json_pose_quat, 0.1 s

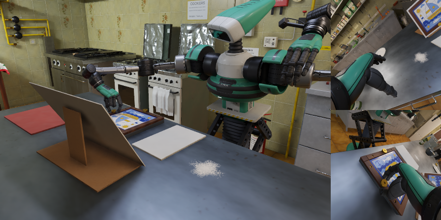R 492 -416 50, -1 2 -100, -43 90 3, 32, tips 15 23 124, 24 70 125, 6 70 126, -10 40 66, -21 39 59. L 379 366 307, 16 0 -99, -99 0 -16, 96, tips 15 12 123, 21 -106 124, 4 -106 125, -13 -107 122, -28 -104 102. Base. Camera 1163 598 468, -68 -65 -34, -69 72 -1
{"right": {"position": [0.492, -0.416, 0.050], "rotation": [0.004, 0.223, -0.975, -0.014], "gripper": 0.032, "thumb": [0.015, 0.023, 0.124], "index": [0.024, 0.070, 0.125], "middle": [0.006, 0.070, 0.126], "ring": [-0.010, 0.040, 0.066], "little": [-0.021, 0.039, 0.059]}, "left": {"position": [0.379, 0.366, 0.307], "rotation": [0.056, -0.706, 0.703, -0.055], "gripper": 0.096, "thumb": [0.015, 0.012, 0.123], "index": [0.021, -0.106, 0.124], "middle": [0.004, -0.106, 0.125], "ring": [-0.013, -0.107, 0.122], "little": [-0.028, -0.104, 0.102]}, "base": [0.000, 0.000, 0.000]}

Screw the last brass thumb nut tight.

{"right": {"position": [0.491, -0.415, 0.048], "rotation": [0.004, 0.214, -0.977, -0.014], "gripper": 0.014, "thumb": [0.015, 0.032, 0.124], "index": [0.024, 0.063, 0.125], "middle": [0.006, 0.063, 0.125], "ring": [-0.010, 0.041, 0.066]}}
